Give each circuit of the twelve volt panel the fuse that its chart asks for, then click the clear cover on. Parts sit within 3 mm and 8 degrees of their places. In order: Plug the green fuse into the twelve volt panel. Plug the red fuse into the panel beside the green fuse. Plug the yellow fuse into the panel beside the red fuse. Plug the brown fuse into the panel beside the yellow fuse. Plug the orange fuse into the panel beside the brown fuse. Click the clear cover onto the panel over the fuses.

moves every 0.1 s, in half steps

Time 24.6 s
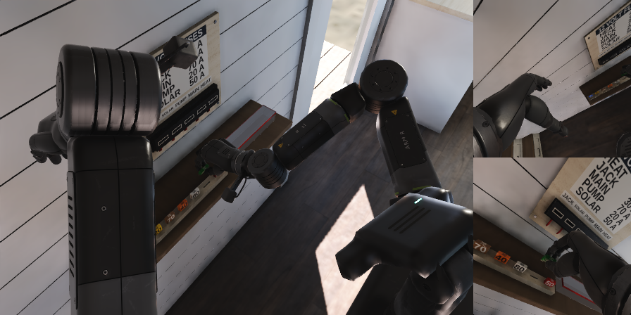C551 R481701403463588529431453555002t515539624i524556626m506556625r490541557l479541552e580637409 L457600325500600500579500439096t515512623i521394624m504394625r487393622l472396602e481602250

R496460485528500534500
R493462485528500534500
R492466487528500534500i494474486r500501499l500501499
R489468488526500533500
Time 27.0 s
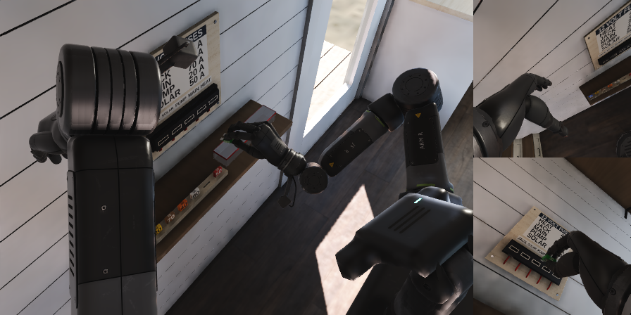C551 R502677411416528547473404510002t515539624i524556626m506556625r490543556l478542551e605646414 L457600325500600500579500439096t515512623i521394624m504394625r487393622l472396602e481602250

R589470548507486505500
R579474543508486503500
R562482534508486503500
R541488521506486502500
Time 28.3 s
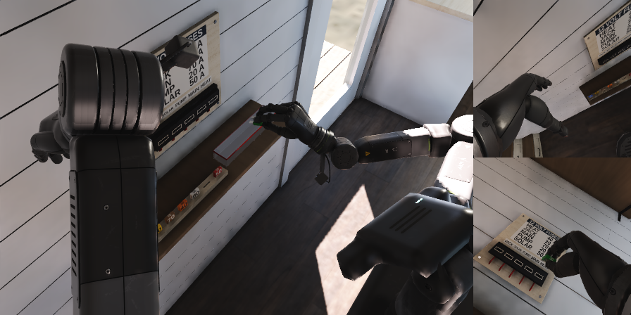C551 R518672419410523538476403501002t515539624i524556626m506556625r490543556l478542551e643672403 L458600325500600500579500439096t515512623i521394624m504394625r487393622l472396602e481602250

hold
R498498496
hold
hold
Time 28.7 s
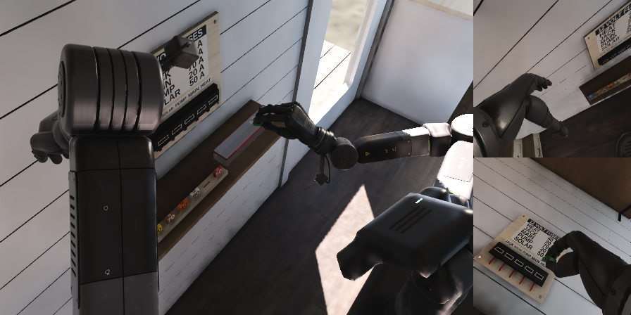C551 R517673419410523538476403501002t514539624i524555626m507556625r490543556l478542551e643671403 L458600325500600500579500439096t515512623i521394624m504394625r487393622l472396602e481602250

hold
R498498496
Re500502500
R498498496500498500500
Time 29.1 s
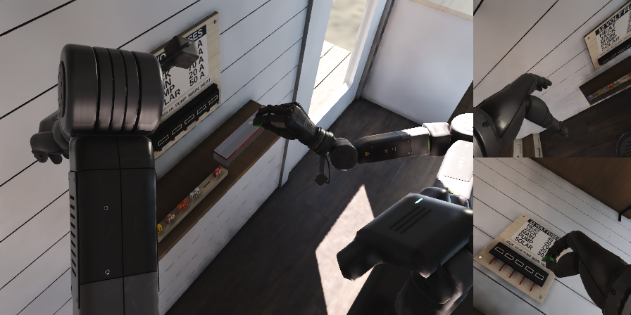C551 R517673419410523538476403501002t514539624i524555626m507556625r490543556l478542551e643671404 L458600325500600500579500439096t515512623i521394624m504394625r487393622l472396602e481602250

R497498498t507543474m497478486
hold
R498498496
R498498496
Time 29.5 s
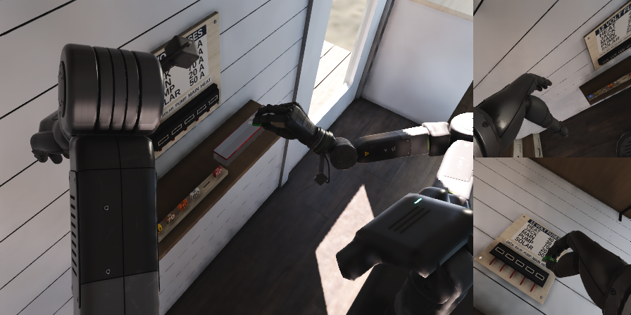C551 R517672419410523537476403501002t513539624i523555625m507556625r490543556l478542551e642670404 L458600325500600500579500439096t515512623i521394624m504394625r487393622l472396602e482602250

hold
R498498496
hold
hold
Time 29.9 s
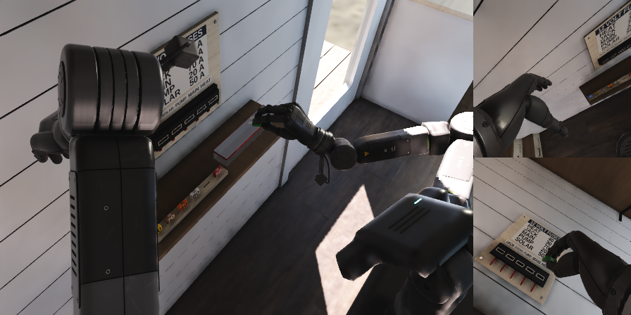C551 R517673419410523537476403501002t513539624i523555625m507557625r490543556l478542551e642670404 L458600325500600500579500439096t515512623i521394624m504394625r487393622l472396602e482602250

Rt509542474m498477485
hold
hold
R500496500501500498500
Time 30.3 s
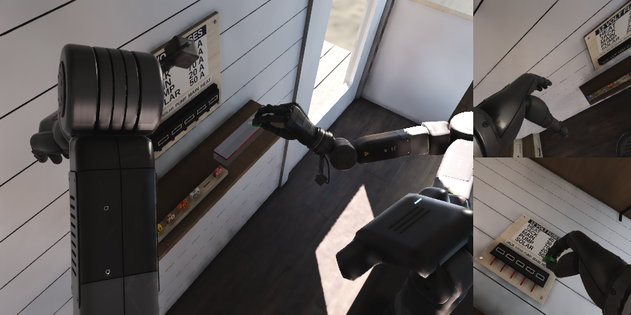C551 R517672419410523537476403501002t513539624i523555625m506556625r490543556l478542551e642670404 L458600325500600500579500439096t515512623i521394624m504394625r487393622l472396602e482602250

hold
hold
R501498498e500496500
Re500496500
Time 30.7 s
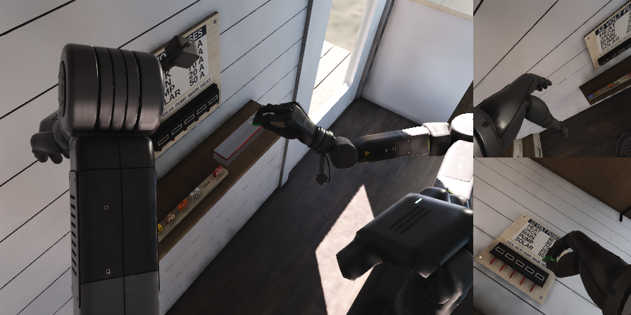C551 R517672419410523537475403500002t513539624i523555625m506556625r490543556l478542551e643671403 L458600325500600500579500439096t515512623i521394624m504394625r487393622l472396602e482602250

R501498498
R501500498
R502498501
Re500496500
